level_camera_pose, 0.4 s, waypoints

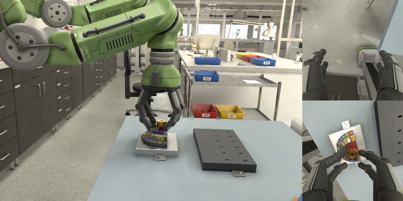R 26 225 694, 0 100 0, 95 0 -32, 30, tips 18 -23 147, 18 23 147, -18 22 147, -18 -22 147. L -53 141 1153, 0 100 0, 8 0 -100, 126, tips 18 74 147, 18 -74 147, -18 -74 147, -18 74 147. Base. Camera 298, 1 24 97, 100 -2 0
R507556423500600500595500468030t500500500i500500500m500500500r500500500 L487535538500600500508500400126t500500500i500500500m500500500r500500500 B500500500

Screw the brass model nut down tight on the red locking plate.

R510556424500600500584500554029t500499500m500499500
